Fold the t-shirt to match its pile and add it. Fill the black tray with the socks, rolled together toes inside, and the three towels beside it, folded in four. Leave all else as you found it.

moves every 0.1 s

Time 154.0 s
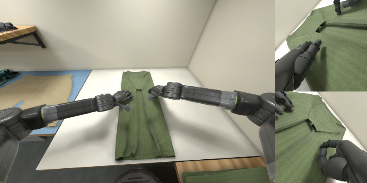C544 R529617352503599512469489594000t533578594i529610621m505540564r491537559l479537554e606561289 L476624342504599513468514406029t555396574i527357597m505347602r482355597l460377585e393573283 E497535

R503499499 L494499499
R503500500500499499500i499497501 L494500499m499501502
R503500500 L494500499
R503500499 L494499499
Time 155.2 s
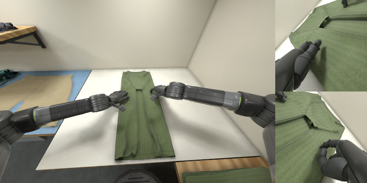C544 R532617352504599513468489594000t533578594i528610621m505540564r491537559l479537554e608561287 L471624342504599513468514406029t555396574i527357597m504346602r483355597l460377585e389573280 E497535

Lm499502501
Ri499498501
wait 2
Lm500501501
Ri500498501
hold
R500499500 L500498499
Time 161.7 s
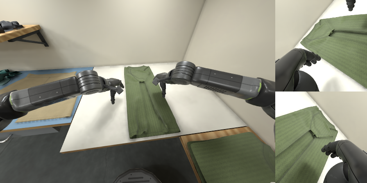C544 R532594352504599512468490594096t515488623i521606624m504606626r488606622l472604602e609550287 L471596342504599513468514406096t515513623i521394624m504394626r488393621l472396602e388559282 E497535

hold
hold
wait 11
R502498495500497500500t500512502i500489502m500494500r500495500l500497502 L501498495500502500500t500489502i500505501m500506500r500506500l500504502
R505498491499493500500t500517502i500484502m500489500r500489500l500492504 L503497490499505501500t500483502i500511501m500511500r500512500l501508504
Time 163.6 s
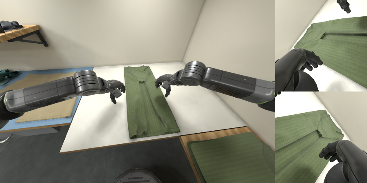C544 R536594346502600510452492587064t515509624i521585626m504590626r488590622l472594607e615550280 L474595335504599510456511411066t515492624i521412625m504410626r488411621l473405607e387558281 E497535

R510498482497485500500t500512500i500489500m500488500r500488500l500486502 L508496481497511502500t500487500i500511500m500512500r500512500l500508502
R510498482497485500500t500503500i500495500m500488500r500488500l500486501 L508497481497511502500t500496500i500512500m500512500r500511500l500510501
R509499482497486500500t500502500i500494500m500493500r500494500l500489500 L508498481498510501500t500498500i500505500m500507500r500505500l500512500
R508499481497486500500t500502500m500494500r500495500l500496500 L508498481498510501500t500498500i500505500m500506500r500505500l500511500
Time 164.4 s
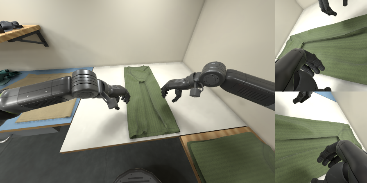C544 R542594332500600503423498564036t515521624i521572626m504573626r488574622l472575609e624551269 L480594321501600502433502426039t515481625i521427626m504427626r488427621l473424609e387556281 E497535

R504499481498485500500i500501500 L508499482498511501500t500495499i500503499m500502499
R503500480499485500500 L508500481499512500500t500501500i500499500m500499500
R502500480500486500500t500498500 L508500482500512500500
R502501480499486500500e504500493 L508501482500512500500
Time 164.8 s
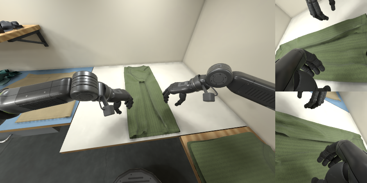C544 R544594324499600501411499545035t515522624i521572625m504572626r488573622l472575609e626552265 L483594313500600500421500439035t515478624i521428625m504428625r488427621l472425609e387555282 E497535

R502502480499485500500e504499493 L508502482500513499500
R502503480500485500500 L508503482500513499500
R502504480500485500500 L508504483500513499500
R502505480500485500500 L509505483500513500500
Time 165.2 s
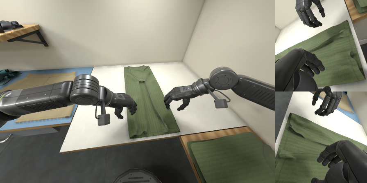C544 R545595316499600500403499525036t515521624i521572625m504572626r488573622l472575609e627552262 L487595306501600500411501454036t515479624i521428625m504427625r488427621l472425609e388557282 E497535

R502505481500485500500 L508506483500513500500
R502506481500486501500 L508506483500513500500
R503506480500486501500 L509506483500513499500
R503507480500486500500 L509506483500512499500
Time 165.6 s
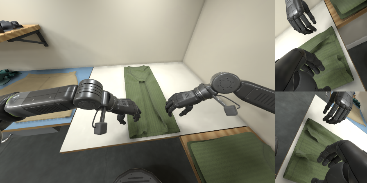C544 R546598310498600500400498508036t515521624i521572625m504572626r488573622l472575609e629554259 L490598301501600500405501468036t515479624i521428625m504427625r488427621l472425609e390559283 E497535

R502506482500487500500 L507506485500511499500
R501505485499489500500 L506506488500510500500
R501503488499491500500 L505505491500508500500
R500503492500494500500 L503503493500505500500
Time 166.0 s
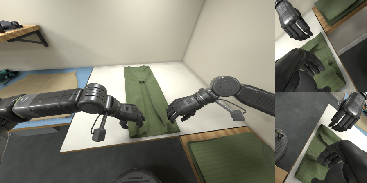C544 R547600303498600500400498491036t515521624i521572625m504572626r488573622l472575609e629555258 L493600296501600500401502483036t515479624i521428625m504427625r488427621l472425609e392561285 E497535

R500501495500497500500 L501501496
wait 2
L499499499
hold
R499501499t500502500i500499500m500499500r500496500l501497500 L499500499i500499500r500503500l500503500
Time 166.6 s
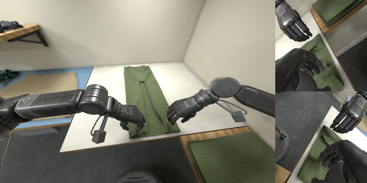C544 R547601301498600499401498487036t515521624i521572625m504572626r488573622l472575609e629555258 L494601294502600500401502486036t515479624i521428625m504427625r488427621l472425609e392561285 E497535

R499503499t501508499i500496499m500497499 L500502499t500495500i500502500m500501500
R499507498t500502500i500499500m500499500 L500505499t500499500i500501500m500502500r500501500l500502500
R499510497t500509498i500495499m500497499 L500508498t500497500m500501500r500501500l500501500
R498512497t499498500i500500501m500499500 L500509498t501491498i500505499m500503499
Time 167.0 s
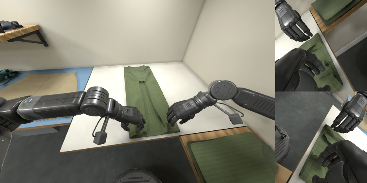C544 R547605301498600499401498487026t515528623i521568625m504569625r488569622l473572609e629556258 L494604294502600500401501486032t515476624i521429625m504429625r488430621l472427609e392563285 E497535

R498512497t500504500i500498500 L501510498t500499500i500499500m500499500
R498511497t500496501i500502500 L501511498t500494499i500503500m500502500
R499511497i500501500 L501512498t499504501i500499501m500501501
R499511497 L501512498t500498500i500501500m500501500
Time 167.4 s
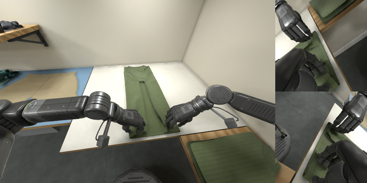C544 R547610300498600499401498487029t515526624i521569625m504569625r488569622l473572609e629557257 L495609294501600500401501486026t515472624i521431625m504430625r488430621l472428609e392565285 E497535

R499511497 L501512498t500504501
R498511497501499500500 L501511499
R498510498 L500510498500501500500
R499508498 L500509498
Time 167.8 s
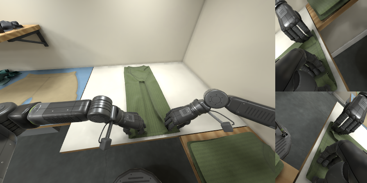C544 R546614300498600500401498486029t515525624i521569625m504568625r488569622l473572609e629559257 L495613293501600500401501487029t515475624i521431625m504430625r488430621l472428609e393568285 E497535

R499507498 L500507499t500501500
R500505498 L500505499i501499501
R500503498m500502501 L499504499500500500500m500500501
R501502498i500502501 L499503499
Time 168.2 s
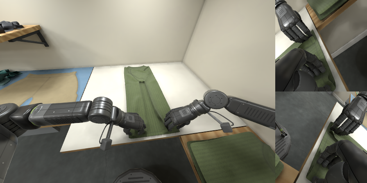C544 R546614300497600501401497486028t515524624i521568625m504568625r488569622l473572609e629559257 L496614294502600501401502487029t515476624i521432625m504431625r488430621l472428609e393569285 E497535

R501501499m499503501 L499502499
Ri500502501 Lm500499501
R500501499i500502501 L499501498i500497501
Rm500502501
L499501499m500498501
Ri501502500
Ri501503500 Li501497500
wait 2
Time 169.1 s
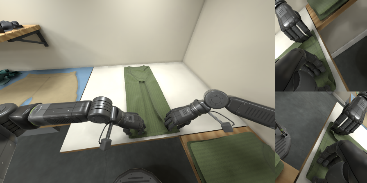C544 R546614300497600500401498486030t515524624i521569625m504570625r488569622l473572609e629559257 L496614294502600500401502487030t515476624i521431625m504431626r488430621l472428609e393569284 E497535

R499500498 Li500497501m499498500
Rm501501501
Li500497501
R500501499
Rt500502500i500499501m500497500r500497500l500498500 Lt500498500i500502500m500502500r500502500l500503500
R499501499t500504500i500496500m500494499r500495500l500495500 L501501499t500495500i500505500m501505500r500504500l500505500
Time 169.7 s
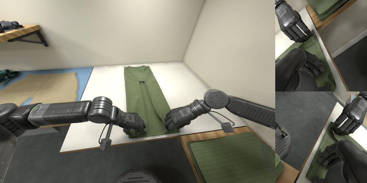C544 R546614300498600501401498486030t515525624i521569625m504569626r488569622l473571609e629559257 L496614294502600500401502487029t515475624i521431625m503430625r488431621l472428609e393569284 E497535

R498501499t500504500i500495500m500494500r500495500 Li500505500r500504500l500505500
R497501499t500504500i500494500m500494500r500495500l500495500 L502501499t500496500i500505500m500505500r500504500l500505500
Rt500504500i500495500m500495500r500495500l500495500 L501501499t500496500i500506500m500505500r500504500l500505500
R498501499t500504500i500495500m500494500r500495500l500494500 L501501499t500496500i500506500m500505500r499504500l500505500
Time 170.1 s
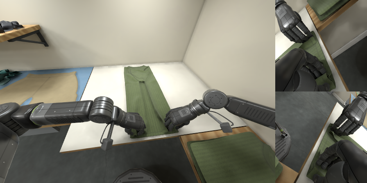C544 R545614299498600500401498486018t515530624i521564626m504562626r488561622l473564610e629559258 L497614294502600500401502487018t515471624i521438626m504437625r488437621l472436609e394569285 E497535

R498501499t500504500i500494500m500494500r500494500l500494500 L501501499t500496500i500506500m500505500r499504500l500505500
R497501499t500504500i500494500m500494500r500494500l500494500 L502501500t500495500i500507500m500505500r500505500l500505500
R497501499t500505500i500494500m500494500r500494500l500494500 Lt500495500i500507500m500505500r500505500l500505500
R498501499500500499500t500506500i500493500m500494500r500494500l500494500 L501502500t500494500i500507500m500506500r500505500l501506500
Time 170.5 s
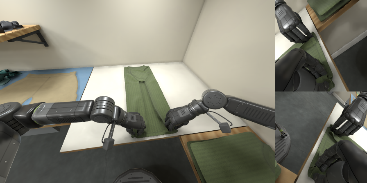C544 R544614299498600500401498486009t515533625i521558626m504556626r488554622l472557610e629559259 L498613294502600500401502487009t515467625i521444627m504442626r487442622l472442609e395570286 E497535

R498502499t500506499i500493499m500494499r500494500l500494500 L501502499t500493500i500508499m500506500r500505500l501506500
R497502499t500507500i500492499m500493499r500494500l500494500 L501502499t500492499i500509497m500506499r500505500l500506500
Rt500507499i500492498m500493499l500495500 L501502499t500491499i500507498m500507499r500505500l500505500
R499501499t500502499i500493498r500497499 L501501500t500495498i500503499m500507499r500505500l500504500
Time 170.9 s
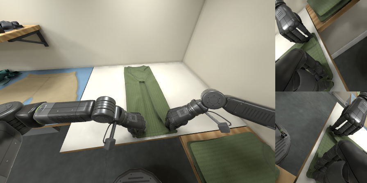C544 R543613299498600500401498486002t514534626i522552626m504551627r488548622l472550610e629559259 L499613294502600501401502487004t514466626i521448626m504447626r487448622l472449609e396570287 E497535

Rt501512497i499493498m500496498 Lr500505500
Rt502520494i498490497m500494497 Lt501485496i499507498m500503498r500504500
Rt503527491i498488495m500493496 Lt502476493i499509496m501504497
R499501499i499487495 Lt503470490i499512495m501506496
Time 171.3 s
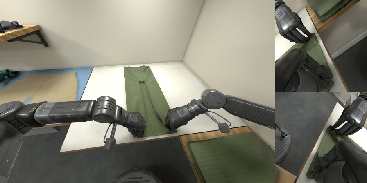C544 R543613299498600500401498486000t514535626i520549625m503550626r488547621l472549610e628559259 L499613294502600500401502487002t515465626i521448626m504448626r487452622l472451609e396570287 E497535

Rt503526490
hold
Rt503527490m502492496
hold
hold
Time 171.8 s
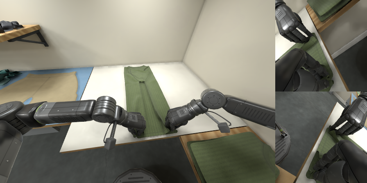C544 R543613299498600501401498486000t515535626i523549625m505550626r488547621l472549610e628559259 L499613294502600500401502487001t516465626i524448626m504448626r487452622l472451609e396570287 E497535

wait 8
R500496500 L498496500
R500490502 L498490502
R499483505 L498483506
R498479507499501500500 L497479508500499500500
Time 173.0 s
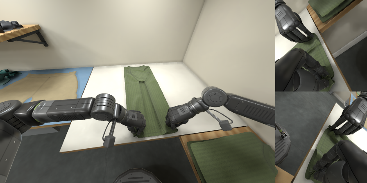C544 R543611300498600500401498486000t514535626i523549625m505550626r488547621l472549610e628558260 L498611294502600500401502487001t516464626i524448626m504447626r487452622l472451609e396568287 E497535

R498477510 L497477510
R499478511 L497477511
R498478512501501500500 L497479512501499500500
R498480512503502500500 L497480512502497500500
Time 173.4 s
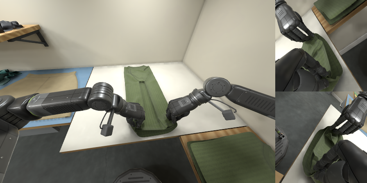C544 R543602305498600500401498487000t514536625i523548625m505550626r488547621l472549610e627557263 L497602299502600501401502486001t516464626i524448626m504447626r487452622l472451609e396563288 E497535

R497480513503503500500 L497481513503497501500
R497481515503503500500 L496481515504497501500
R497482517503503500500e496492508 L496482516504497501500
R497484517503503500500 L496484517503497500500
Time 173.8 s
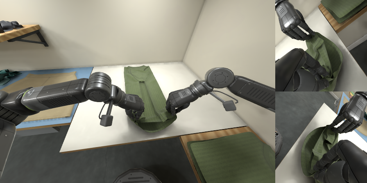C544 R542595310498600503400498491000t514536625i523548625m505550626r488547621l472549610e625554266 L496595305501600505402502482001t516464626i524448626m504447626r487452622l472451609e396559288 E497535

R497486516503503500500 L497486516502497500500
R497488514503503500500 L497488514502498500500
R498490511 L498490511502498501500e500491501
R498493508502501500500 L498493508
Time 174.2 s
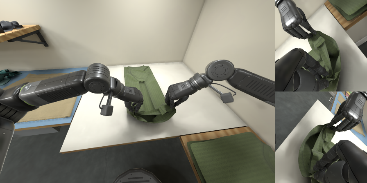C544 R541590317498600507400499495000t514536625i523548625m505550626r488547621l472549610e624553268 L495590312500600508402502478001t516464626i524448626m504447626r487452622l472451609e397556289 E497535

L499496504501499500500
R499498501
hold
hold
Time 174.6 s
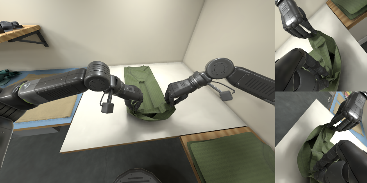C544 R541589319498600508400499495000t514536625i523548625m505550626r488547621l472549610e623553269 L495589313500600509403502477001t516464626i524448626m504447626r487452622l472451609e397555289 E497535

hold
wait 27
R499497504500501500500 L498497504501500500500
R498494510501501500500 L497495510
R497492517502501500500 L496492517502499501500
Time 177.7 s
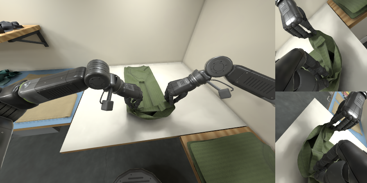C544 R541588322498600509400498496000t514536625i523548625m505550626r488547621l472549610e623553270 L495588316500600509403502477001t516464626i524448626m504447626r487452622l472451609e397555289 E497535

R496490521503502500500 L496491520503498501500
R496489523503502500500 L495489522503498501500
R496489523503502500500 L495489523503498501500
R496489523503502500500 L495489523503498501500
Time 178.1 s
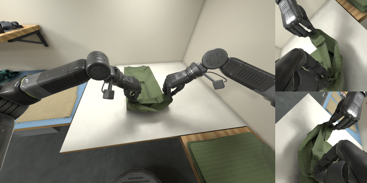C544 R540585330498599512400498498000t513536625i523548625m505550626r488547621l472549610e619552275 L493585324498599513403501475001t516464626i524448626m504447626r487452622l472451609e398553290 E497535

R496489523504502500500e490494512 L495489523503498500500
R497488523504502500500e490494512 L495489522503498500500
R497489523503502500500e489494512 L495489522503498501500
R496489523503502500500 L495490522503498501500
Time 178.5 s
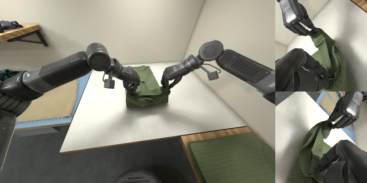C544 R539581341498599516400498501000t513536625i523548625m505550626r488547621l472549610e615550280 L492581335497599517404501472001t515464626i524448626m504447626r487452622l472451609e400552291 E497535

R496489523503502500500 L495489523503498501500
R497491520503502500500 L495491520503498501500
R497491517 L496491517
R498493513502501500500 L497493512502499500500
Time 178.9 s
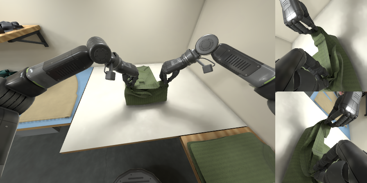C544 R538577349499598519400498503000t513536625i523548625m505550626r488547621l472549610e611549284 L490578343495598519405501470001t515464626i524448626m504447626r487452622l472451609e403550292 E497535

R498494509502501500500 L498495508
L498497504
R499497501 L499497501501500500500
hold
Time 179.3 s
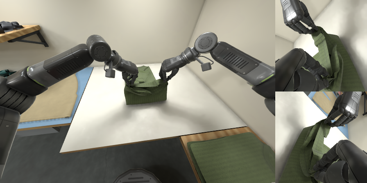C544 R538577351499598521400498504000t513536625i523548625m505550626r488547621l472549610e609548285 L490577345495598521405502470001t515464626i524448626m504447626r487452622l472451609e403550293 E497535

R499499499
hold
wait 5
B502500500
B509501500
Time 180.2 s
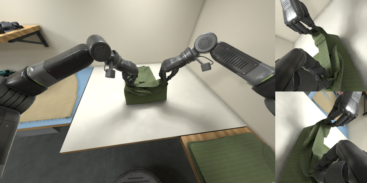C544 R538577351499598521400498504000t513536625i523548625m505550626r488547621l472549610e609548286 L490577345495598521405502470001t515464626i524448626m504447626r487452622l472451609e403550293 E497535

B519502500
L499501502 B530503500
B541504500
B548505500
